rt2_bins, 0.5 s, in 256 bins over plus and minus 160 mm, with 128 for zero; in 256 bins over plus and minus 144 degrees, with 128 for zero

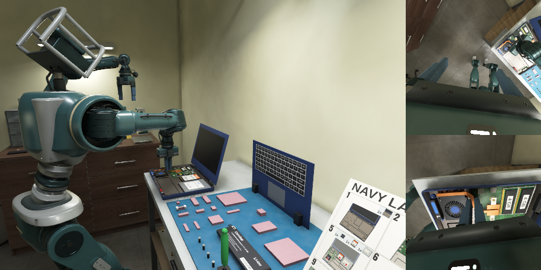R 526 -9 28, 1 0 -100, 93 -36 0, 7. L 472 250 406, 0 0 -100, 0 -100 0, 110. Base. Camera -335 -930 490, 77 60 -21, 62 -79 -1

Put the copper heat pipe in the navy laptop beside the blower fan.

0 126 128 127 128 128 128 255 128 128 128 128 128 128 0 128 128 128
